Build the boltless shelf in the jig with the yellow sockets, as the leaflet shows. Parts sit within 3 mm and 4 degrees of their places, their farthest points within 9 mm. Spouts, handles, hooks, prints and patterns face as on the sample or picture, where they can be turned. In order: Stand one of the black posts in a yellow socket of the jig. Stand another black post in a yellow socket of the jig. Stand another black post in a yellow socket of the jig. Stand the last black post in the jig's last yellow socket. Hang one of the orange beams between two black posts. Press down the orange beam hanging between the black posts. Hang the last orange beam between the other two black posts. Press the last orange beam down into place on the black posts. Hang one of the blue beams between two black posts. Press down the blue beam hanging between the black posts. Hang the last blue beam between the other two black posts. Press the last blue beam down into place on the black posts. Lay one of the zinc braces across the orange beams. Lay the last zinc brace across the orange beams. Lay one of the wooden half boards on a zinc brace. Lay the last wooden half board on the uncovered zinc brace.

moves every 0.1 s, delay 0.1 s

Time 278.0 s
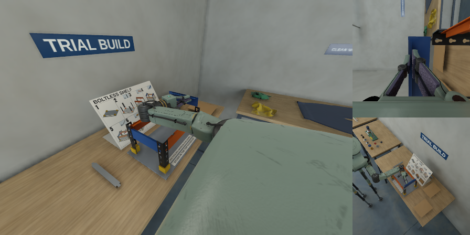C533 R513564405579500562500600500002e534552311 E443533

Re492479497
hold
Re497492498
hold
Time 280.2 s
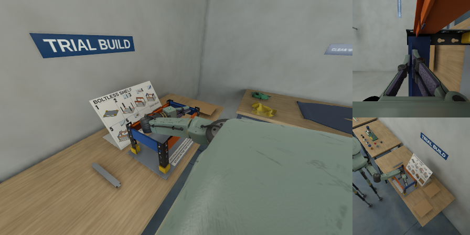C533 R513581405579500561499600500002e532555313 E443533

Re494487499
Re490481499
hold
R500499500e496491499
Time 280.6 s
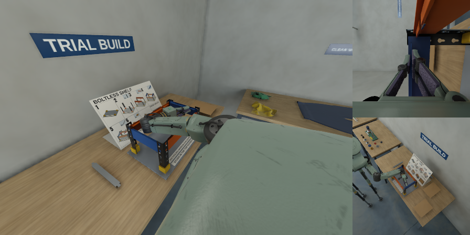C533 R513580405579500561500600500002e530550313 E443533

hold
hold
hold
R500500500502500499500
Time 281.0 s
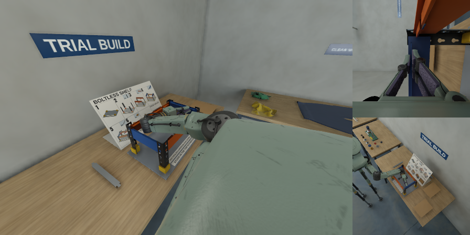C533 R513580405579500561499600500002e529548313 E443533

R501501501503500497500
R501501502504500497500
R501501502503500498500
R501500501
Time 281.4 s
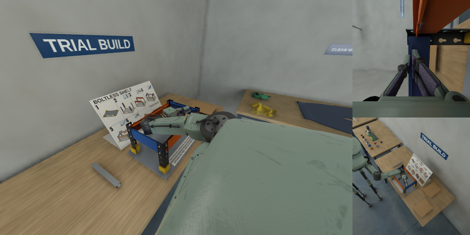C533 R514581406579495561503600505002e528549314 E443533

hold
hold
R501500501
R501500502
R502500504500500499500
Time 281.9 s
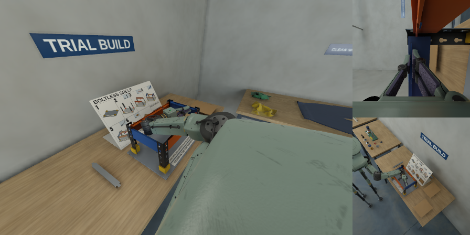C533 R514581406579495561503600505002e528549314 E443533

R502500504
R502500503501500499500
R503500503502500499500
R503501503
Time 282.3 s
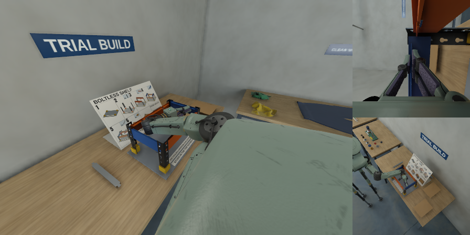C533 R514581407579493560505600505002e527550314 E443533

R504501504
R505501506
R506501508
R507501509501499502500
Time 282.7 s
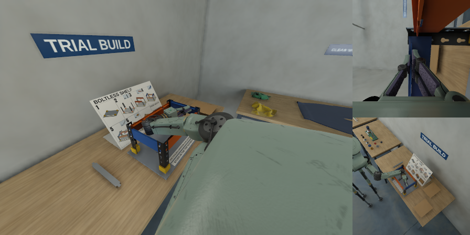C533 R515581408579492560506600505003e527550315 E443533

R508501510500500502500
R508501510501500502500
hold
hold
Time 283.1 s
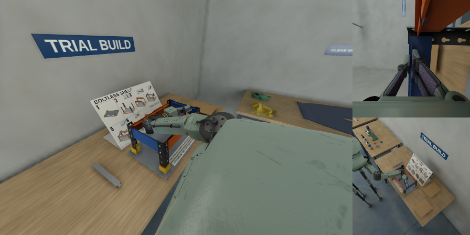C533 R515581409578494562505600503003e528550314 E443533

hold
R507503508500501503500
R507505507498501505500
R506508506498501505500
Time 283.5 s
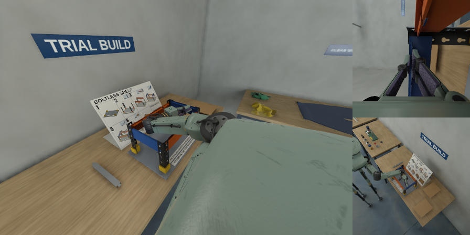C533 R515580409579497562503600501003e529549314 E443533

R506513505499501505500
R506517504499501505500
R505521504498501505500
R505523504e503506500
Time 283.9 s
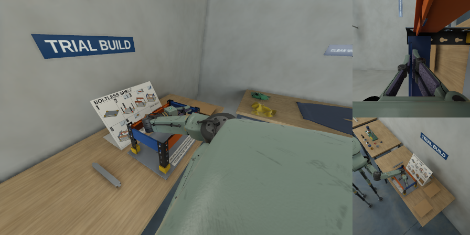C533 R515581409579499561501600500003e529550315 E443533

R505523503498500506500
R506524503
hold
R506524504496501506500
hold
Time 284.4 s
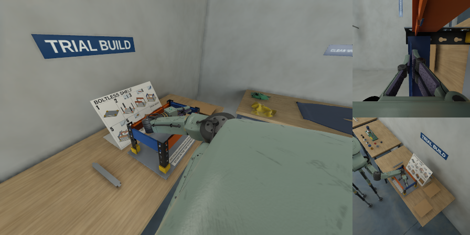C533 R515581409579498561502600501003e528550315 E443533

hold
R505518502497501505500
R504512501497501504500
R503507501498501503500
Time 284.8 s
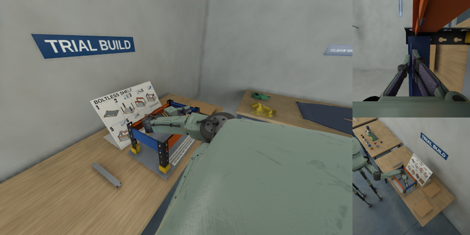C533 R515581409579499561501600500003e528549314 E443533

R503502500499501502500
R503501500
hold
hold
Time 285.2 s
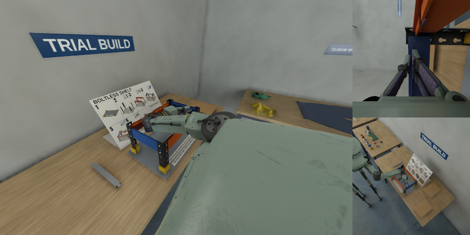C533 R515581408579500561501600499002e529549313 E443533

R501500500502500499500
R500499500504500498500
R499499500505500498500
R499498500506501498500
